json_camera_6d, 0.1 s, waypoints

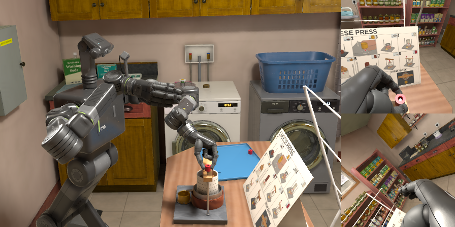R 12 -81 1322, 98 6 19, 17 28 -95, 96, tips 15 -12 123, 21 106 124, 4 106 125, -13 107 122, -28 104 102. L 135 192 1428, 4 94 -33, -100 5 0, 7, tips 16 -31 124, 16 -62 125, 6 -45 63, -10 -42 56, -22 -42 51. Base. Camera 874, -3 -95 -32
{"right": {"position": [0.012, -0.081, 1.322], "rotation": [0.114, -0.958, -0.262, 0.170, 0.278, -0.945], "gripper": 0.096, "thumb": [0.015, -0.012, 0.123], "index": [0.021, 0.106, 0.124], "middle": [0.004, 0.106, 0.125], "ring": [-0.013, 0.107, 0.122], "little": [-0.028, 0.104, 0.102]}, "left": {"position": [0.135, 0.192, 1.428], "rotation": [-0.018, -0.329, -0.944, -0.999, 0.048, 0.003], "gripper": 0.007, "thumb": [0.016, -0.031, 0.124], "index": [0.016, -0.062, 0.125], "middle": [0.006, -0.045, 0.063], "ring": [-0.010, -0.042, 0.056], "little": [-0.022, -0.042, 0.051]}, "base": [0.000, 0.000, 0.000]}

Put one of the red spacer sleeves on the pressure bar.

{"right": {"position": [0.012, -0.081, 1.322], "rotation": [0.113, -0.959, -0.260, 0.170, 0.277, -0.946], "gripper": 0.096, "thumb": [0.015, -0.012, 0.123], "index": [0.021, 0.106, 0.124], "middle": [0.004, 0.106, 0.125], "ring": [-0.013, 0.107, 0.122], "little": [-0.028, 0.104, 0.102]}, "left": {"position": [0.135, 0.200, 1.430], "rotation": [-0.019, -0.329, -0.944, -0.999, 0.048, 0.003], "gripper": 0.000, "thumb": [0.017, -0.041, 0.121], "index": [0.017, -0.053, 0.123], "middle": [0.006, -0.045, 0.063], "ring": [-0.011, -0.042, 0.056], "little": [-0.021, -0.041, 0.052]}, "base": [0.000, 0.000, 0.000]}
